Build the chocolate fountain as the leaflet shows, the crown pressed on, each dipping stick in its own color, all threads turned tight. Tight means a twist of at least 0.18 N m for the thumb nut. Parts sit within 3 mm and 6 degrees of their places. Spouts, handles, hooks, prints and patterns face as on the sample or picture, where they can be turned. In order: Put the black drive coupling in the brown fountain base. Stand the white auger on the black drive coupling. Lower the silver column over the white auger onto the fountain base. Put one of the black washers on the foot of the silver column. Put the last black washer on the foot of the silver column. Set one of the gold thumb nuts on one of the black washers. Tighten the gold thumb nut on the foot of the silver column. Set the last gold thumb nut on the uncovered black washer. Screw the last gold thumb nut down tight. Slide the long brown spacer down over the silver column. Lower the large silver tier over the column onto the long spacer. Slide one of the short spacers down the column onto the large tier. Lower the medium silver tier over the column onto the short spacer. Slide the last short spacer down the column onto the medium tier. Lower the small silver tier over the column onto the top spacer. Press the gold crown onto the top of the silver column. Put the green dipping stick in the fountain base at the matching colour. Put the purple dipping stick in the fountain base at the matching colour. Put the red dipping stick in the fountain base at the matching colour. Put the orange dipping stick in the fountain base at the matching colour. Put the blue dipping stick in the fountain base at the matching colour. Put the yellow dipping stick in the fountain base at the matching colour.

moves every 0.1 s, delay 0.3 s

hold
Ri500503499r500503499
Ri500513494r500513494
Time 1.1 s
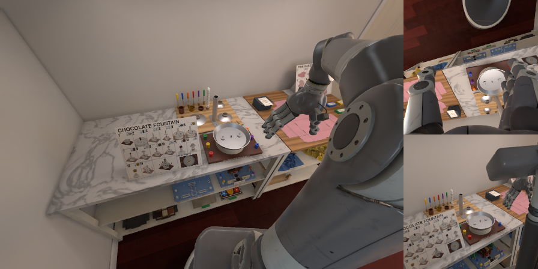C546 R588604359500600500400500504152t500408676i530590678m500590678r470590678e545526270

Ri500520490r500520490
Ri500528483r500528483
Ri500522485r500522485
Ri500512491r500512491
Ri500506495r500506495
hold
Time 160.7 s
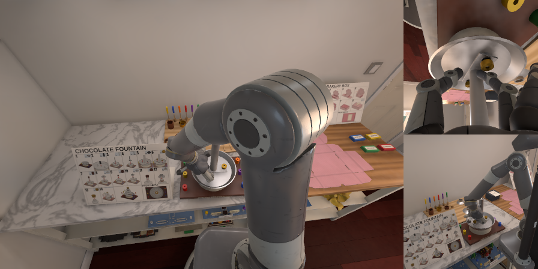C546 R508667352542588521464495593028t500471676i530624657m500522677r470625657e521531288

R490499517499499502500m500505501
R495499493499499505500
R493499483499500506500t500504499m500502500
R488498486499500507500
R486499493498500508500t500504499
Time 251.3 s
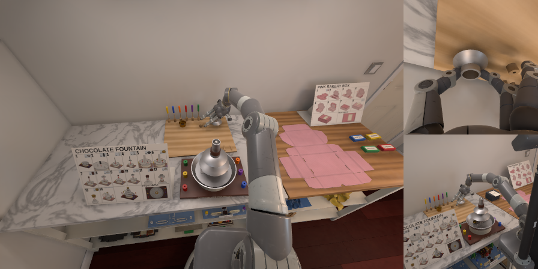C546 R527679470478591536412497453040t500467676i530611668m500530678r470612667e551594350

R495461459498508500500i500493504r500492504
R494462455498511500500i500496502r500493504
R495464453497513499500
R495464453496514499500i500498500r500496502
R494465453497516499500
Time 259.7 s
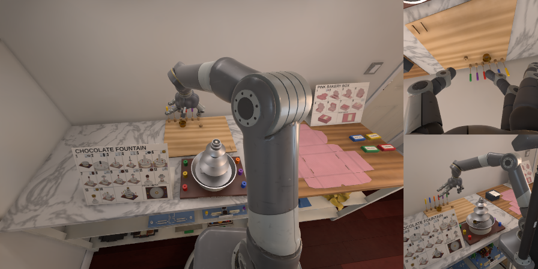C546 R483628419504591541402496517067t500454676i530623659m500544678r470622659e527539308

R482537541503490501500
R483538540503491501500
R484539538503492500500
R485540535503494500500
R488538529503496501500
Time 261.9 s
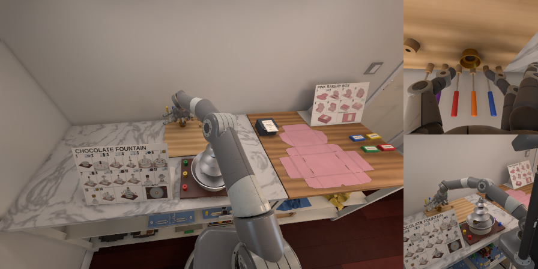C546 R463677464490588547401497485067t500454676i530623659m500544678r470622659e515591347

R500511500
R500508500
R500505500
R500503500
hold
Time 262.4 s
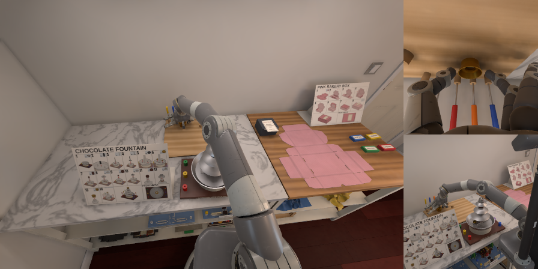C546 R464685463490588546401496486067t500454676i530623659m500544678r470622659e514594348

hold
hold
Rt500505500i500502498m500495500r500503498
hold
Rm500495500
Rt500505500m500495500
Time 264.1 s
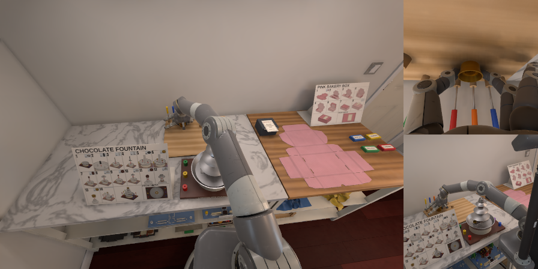C546 R463686463489588546401496486043t500465675i530620661m500531677r470622659e514595348

R504479493i500493504m500451476r500492505
R508472486500501500500i500494504r500492505
R512466476499502500500i500495503r500492505
R516463467499504500500i500494503r500492505
R519462461499506500500i500496502r500493504
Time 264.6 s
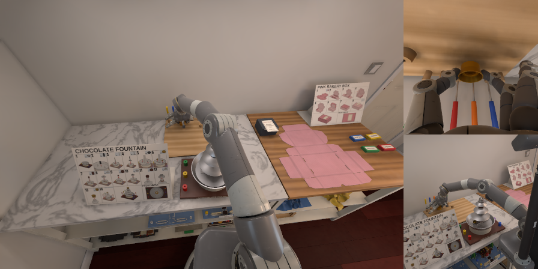C546 R464680462489588546401496485041t500466675i530609669m500530677r470610668e516590347

R520462458498507499500i500496502
R521463458498508499500i500496502
R521465457498510500500
R521466456498511500500
R521466456498512499500i500497501r500498500
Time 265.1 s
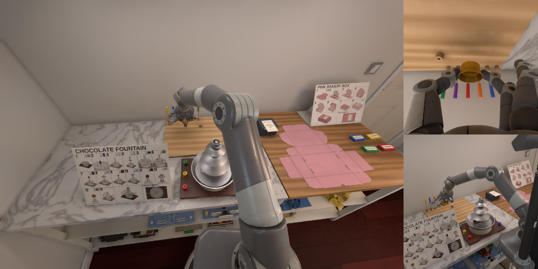C546 R473660444493588546400496494041t500466675i530602673m500530677r470599675e522561332

R521466456498513499500
R521467455498513499500i500497501r500498501
R521467455498513499500
R521468455499512499500
R522468455499512499500
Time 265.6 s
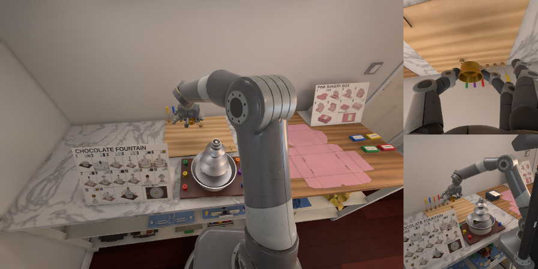C546 R485641420502589546401495515041t500466675i530596676m500530677r470596675e526540309

R522469454499512499500
R522469454500511499500
R522470454500510499500
R522471453500509500500
R522474453500508500500
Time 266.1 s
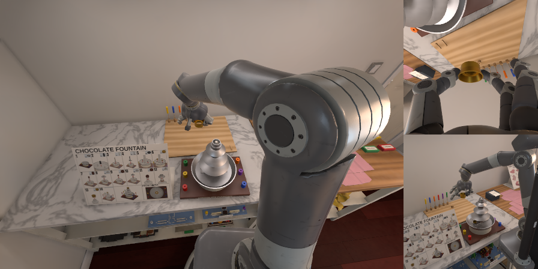C546 R497624394513589544407495537041t500466675i530595676m500530677r470596676e531528282

R522476454499506499500
R520482459499504499500
R516491467499503499500
R511501478
R505510490
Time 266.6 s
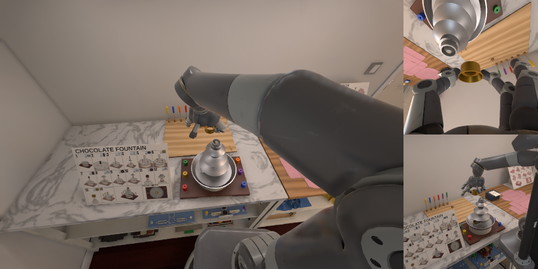C546 R509609368519588543414495550041t500466675i530595676m500530677r470596676e539525252

R502513497
R501511499
R500507500
R500505500
R500503500
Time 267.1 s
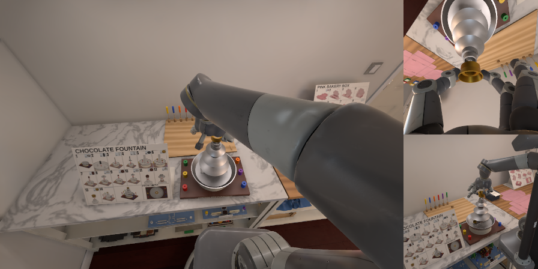C546 R514610357521588542415495552041t500466675i530595676m500530677r470596676e542526241

hold
hold
hold
hold
hold
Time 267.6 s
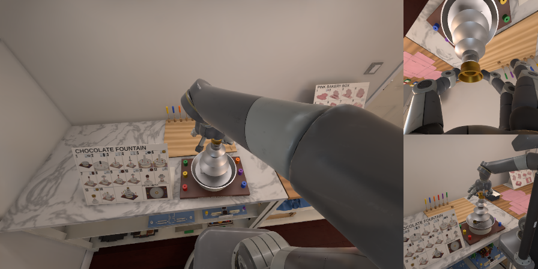C546 R514612357521588542415496552041t500466675i530595676m500530677r470596676e541526242

R500500501
R500501502
R500502501
R500502500
R500503500
R500504500
R500505500
R500505500
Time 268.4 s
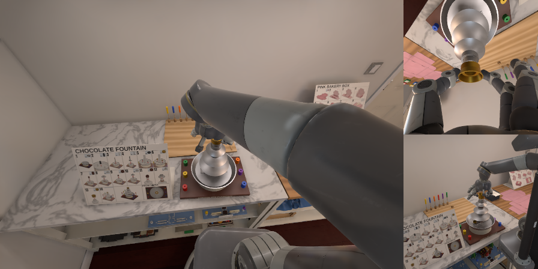C546 R514613358521588542415496552041t500466675i530595676m500530677r470596676e541526243

R501505500
R500504500
R500502499
hold
R500500500
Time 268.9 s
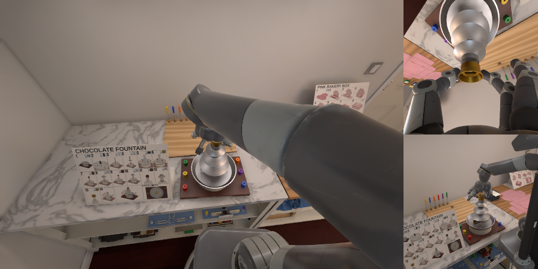C546 R514616358521588542415496552041t500466675i530595676m500530677r470596676e541526244

hold
hold
R500503500
R500506500
R500508500
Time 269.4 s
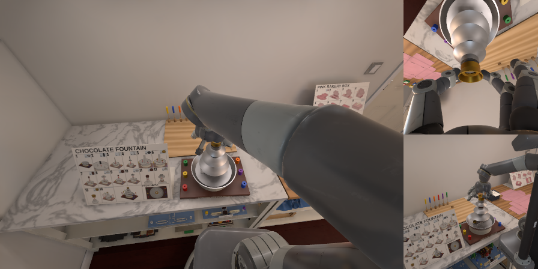C546 R514617358521588542415496552041t500466675i530595676m500530677r470596676e541526244

R500512500499500500500
R500512500
R500515500
R500516500
R500517500
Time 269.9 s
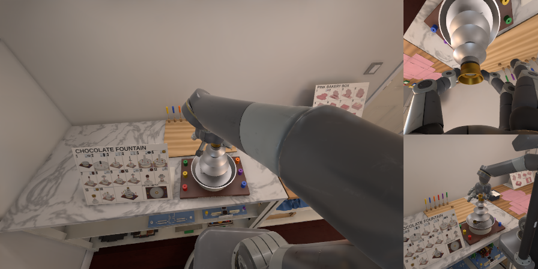C545 R514619358521588542415496552038t500468674i530595676m500529677r470596676e540526245

hold
R500515500
hold
hold
R500506500
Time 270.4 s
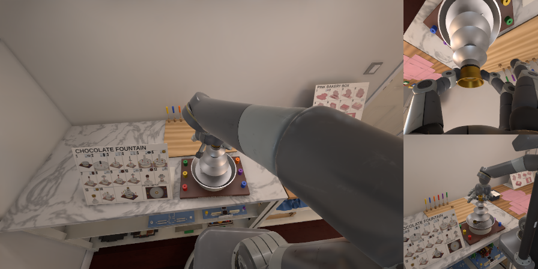C546 R514621358521588542415496552038t500468674i530595676m500529676r470596676e540526246

R500503500
R500500500
R500498500
hold
hold
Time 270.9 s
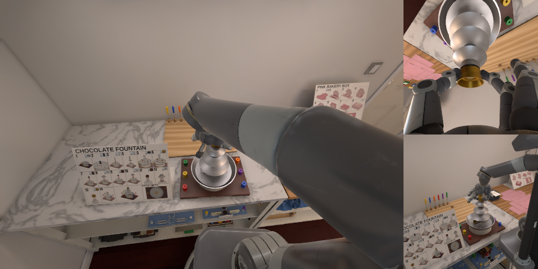C546 R514621358521588542415496552038t500467674i530595676m500529677r470596676e540526246

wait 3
Rt500517495m500474491
Rt500499500m500499500
Rt500499500m500501500
Rt500498500m500502500
R500500500500501500500t500497500m500503500
R501500501
R502500503
R505500507500499500500i500510495m500503500r500510495
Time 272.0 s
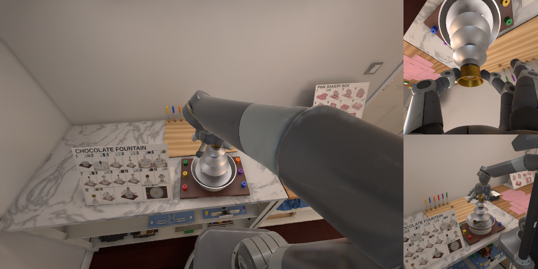C546 R514620358521589541415496552044t500464675i530595676m500532677r470596676e540526245

R509500513i500517491r500517490
R512501520t500499501i500517490m500503501r500521487
R513503531500498500500i500516489r500518487
R512505540500496500500t500499501i500514489r500512491
R507507549500493501500i500511492
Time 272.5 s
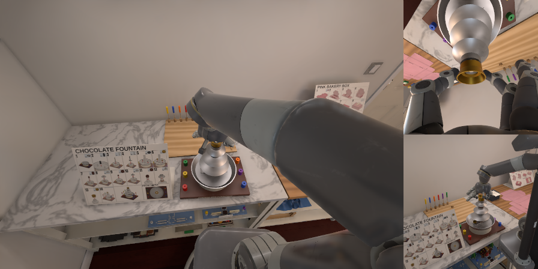C546 R517620362521589541415496552049t500462675i530607670m500535677r470608670e540525248

R499509554500489501500r500505496
R495510556501485501500i500503498r500504496
R493510556502483501500i500501499
R492509553502481502500
R492509551503480502500
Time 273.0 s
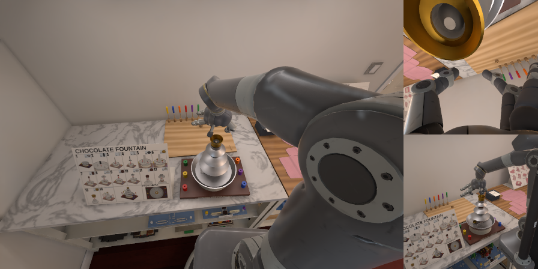C546 R520624387514589542408496540052t500461676i530624658m500537678r470623659e537525267

R491510549504480501500i500503497
R490510547505480501500
R490511547505480501500
R490512547506480501500
R489513548507480501500
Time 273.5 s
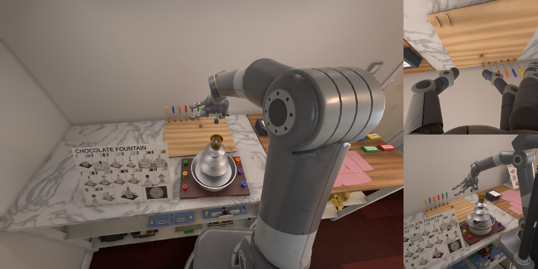C546 R516630416497588547400494505052t500461676i530622659m500537678r470625657e536531292

R488514548508481501500
R487517550508482501500
R485519551508483501500
R485522549508486501500
R485523544507489501500
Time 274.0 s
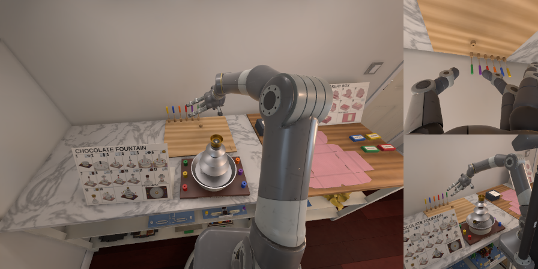C546 R510637443478583552406495468052t500461676i530622659m500537678r470625657e544543315

R486521535505493500500
R488519527504496500500
R489515518
R491512512502499501500
R494509509
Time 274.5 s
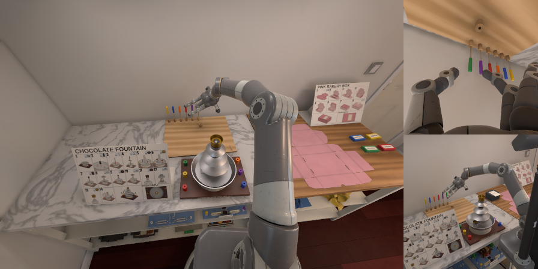C546 R502649467467578553414499448052t500461676i530622659m500537678r470625657e549566337

R496508507
R496506504
R497503503
hold
hold
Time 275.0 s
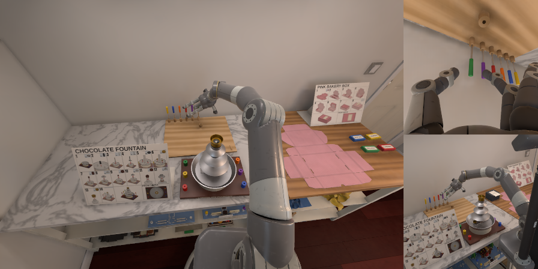C546 R499656473466576554415500447052t500461676i530622659m500537678r470625657e547576343

hold
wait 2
Rt500504500i500502498m500495500
Rt500512500m500487500
Rt500512500
Rt500505499m500493498r500499501
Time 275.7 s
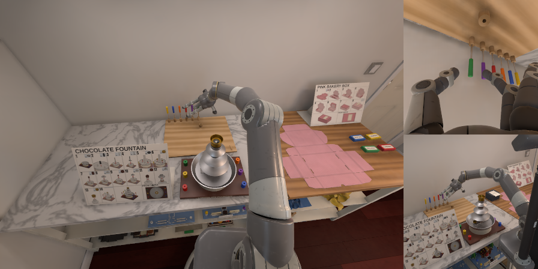C546 R498656474466576555415500447052t500461676i530622659m500537678r470625657e546577344

Rt500515495i500500499m500478492r500495505
Rt500504499i500503497m500494498r500500501
Rt500514496i500501499m500481494r500496503
Rt500497502i500505496m500510504r500502498
R500501500r500504497
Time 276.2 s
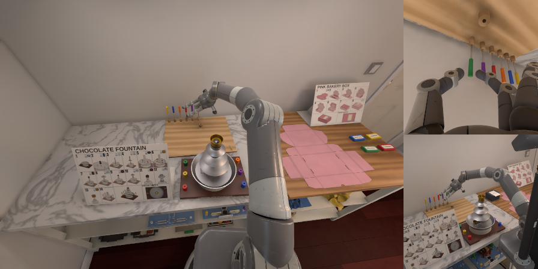C546 R498656474466576555415500447016t500476674i530619662m500516674r470623659e546577344

R499503501r500505496
R497506503500499500500i500504496r500504497
R495511507t500498501
R494515509i500503497
R494515509i500504496
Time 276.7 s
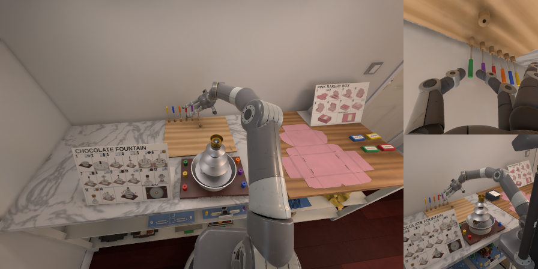C546 R498657474465576555415500447024t500476675i530622659m500523678r470624658e546577344

R494511508
R496507506
R498506504
R499504503i500505496
R499503502
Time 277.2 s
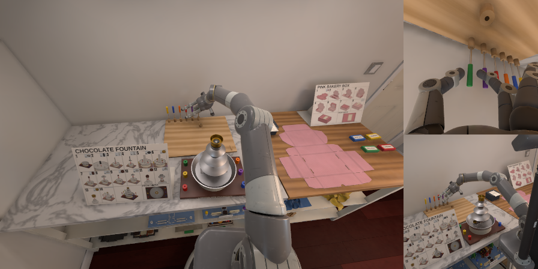C546 R495664478465576554416500446026t500474676i530622660m500524678r470624658e543586348

R499501501i500503497
R499501500
R500500500
hold
hold
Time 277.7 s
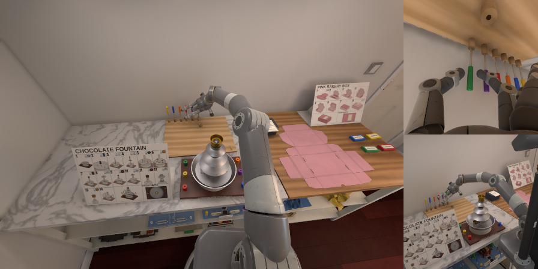C546 R494666480465576554416500446026t500474676i530625656m500524678r470624658e542589349

R500500500
Rt500504500m500497500
Rt500505500m500496500
Rt500505500m500496500
Rt500505500m500496500
Rt500505500m500496500
Rt500505500m500496500
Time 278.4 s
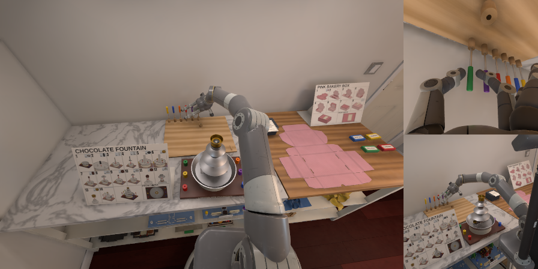C546 R494666480465576554416500446020t500477676i530625656m500521678r470624658e542589349

Rt500505500m500496500
Rt500502500m500499500
Rt500503499i500498502m500495498r500500499
Rt500506497i500493506m500489496r500497503
R500499500t500509496i500493506m500485494r500493506
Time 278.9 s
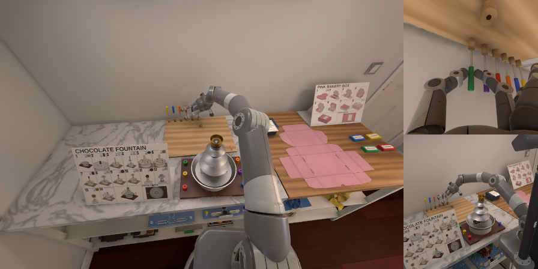C546 R494666480465576554416500446010t500483676i530625656m500517678r470624658e542589349

R500496500i500492506r500492506
R500493500t500509496i500492506m500485494r500491507
R500486500i500492506r500493505
R500480499i500492505r500493505
R500475495499501499500i500492505r500496503
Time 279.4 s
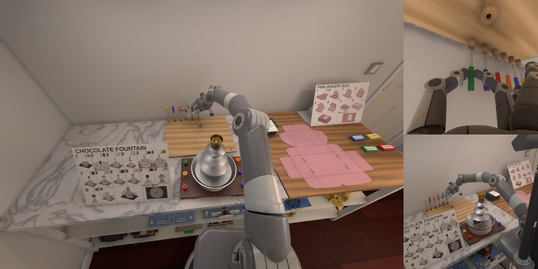C546 R494665480465576554416500446008t500484676i530617663m500516678r470615665e542589349

R499473490497502499500i500492505r500496502
R495475479492505498500i500492505r500499500
R493479468487509497500i500492505r500499500
R491484464483514497500i500493503r500495502
R492488465482517498500i500496502r500493504
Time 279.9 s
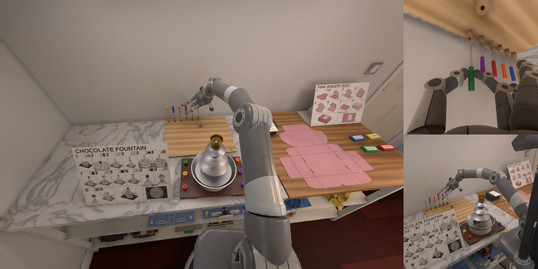C546 R494653476467578553414499449008t500485675i530605671m500516678r470606671e541582346

R493492468483519498500i500497501r500493504
R494493471484520498500i500497501r500494503
R493494473486520498500
R494496475488520498500
R495497476490520498500t500508497r500497501
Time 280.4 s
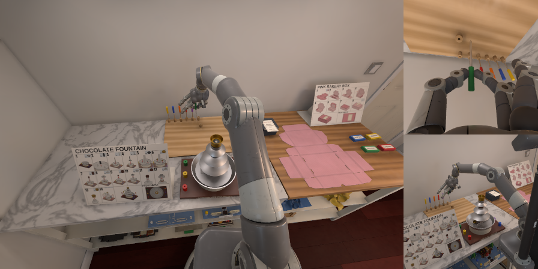C546 R490646458483592534403491478008t500485675i530596676m500516678r470600674e529570340

R495497477491520499500
R495497478493520499500
R495498478494520498500
R496498478494520498500
R496498479495520498500
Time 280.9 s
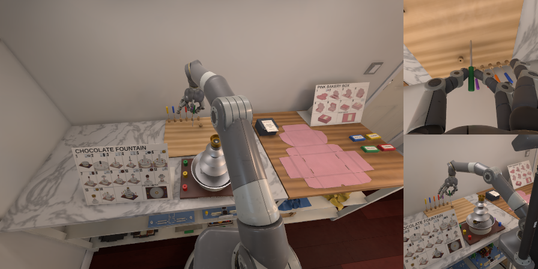C546 R487643444495598520402492518008t500484675i530594676m500516678r470594676e520568336

R496498480496520498500
R496498479497520498500
R495498479497520497500
R496498480497521496500
R496499480498521496500
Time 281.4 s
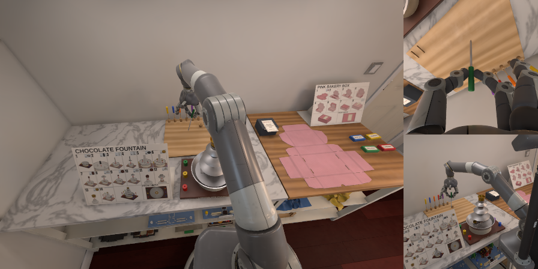C546 R485642432505599512416498555008t500484675i530594676m500516678r470594677e514564332

R496499479498520495500
R495499479499520494500
R495500479499520494500
R495499479499520493500
R496499478500520492500
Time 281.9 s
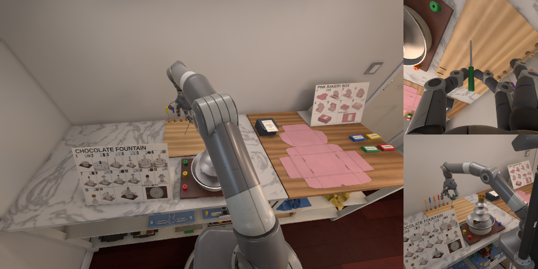C546 R483641420516599504445505583008t500484675i530594676m500516678r470594677e507561326

R495500477500519490500
R494500477500519489500
R494501476500520489500
R494502474500519488500
R494502472500519486500
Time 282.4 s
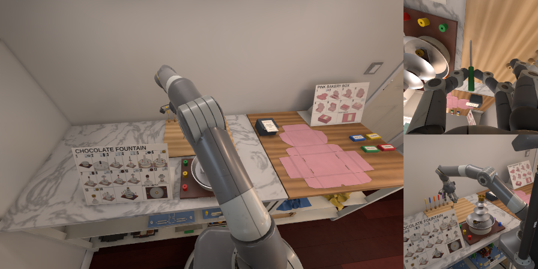C546 R480641408531595496482510598008t500484675i530594676m500516678r470594677e499561322

R493503470501518485500
R493506466501517484500
R493507463501516484500
R493512464501512487500
R494516468500508491500
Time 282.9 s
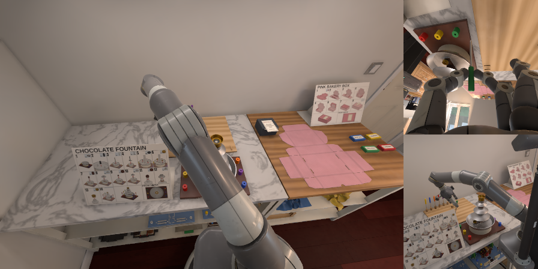C546 R477642392550585483521507597008t500484675i530594676m500516678r470594677e488565317

R497517480500504495500
R499518492
R500515498
R500510499
R500506499
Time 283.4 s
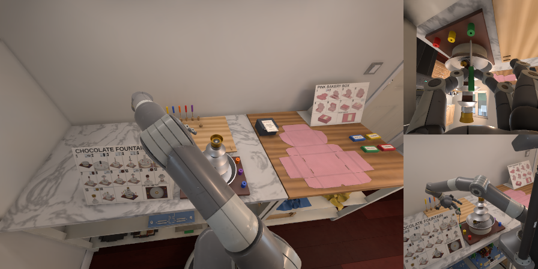C546 R474649377561576475538499592008t500484675i530594676m500516678r470594677e479568311

R500504500
hold
hold
hold
hold
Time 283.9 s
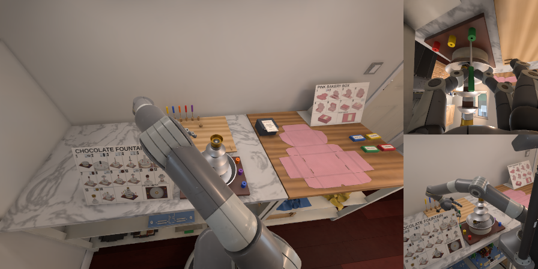C546 R474654376561576475538500592008t500484675i530594676m500516678r470594677e478569312

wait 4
R500500499502500499500
R500501497503500498500
R500502497502500499500
R500503500
R500504501
R500506500
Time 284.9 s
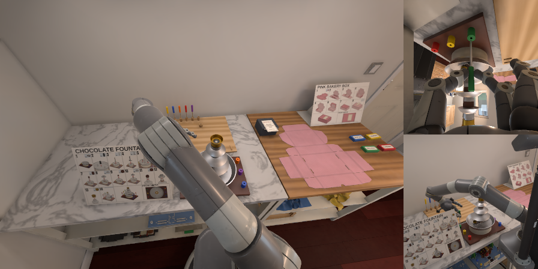C546 R474654375562575477538497592008t500484675i530594676m500516678r470594677e477569311

R500506499
R500505499
hold
hold
hold
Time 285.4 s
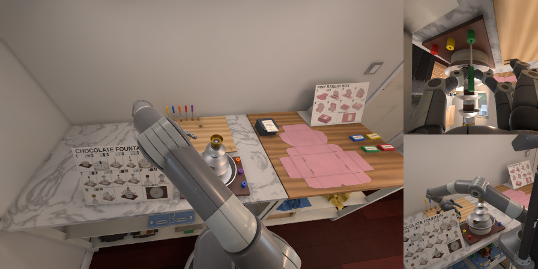C546 R474657375562575477538497592008t500484675i530594676m500516678r470594677e477569311

R501503500
R500507500
R500510500
R500511500
R501510500
R501508500
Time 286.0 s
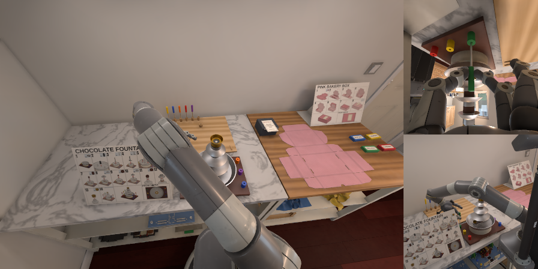C546 R474659375562575477538497592008t500484675i530594676m500516678r470594677e477570311

R500505500
R500503500
hold
hold
Rt500504499m500492497
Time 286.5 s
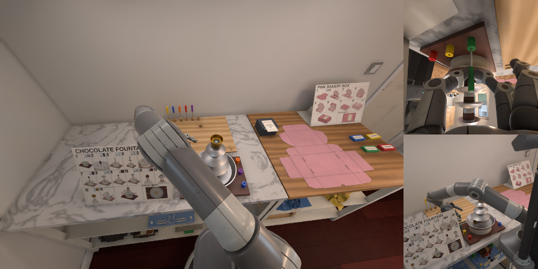C546 R474664375562575477538497592008t500484675i530594676m500516678r470594677e476572312

Rt500501500m500499500
Rt500498500m500501500
Rt500497500m500503500
R498498501t500496500m500503500
R496495502t500492500i500509496m500507500r500509496
R493491503i500517491m500505500r500519490
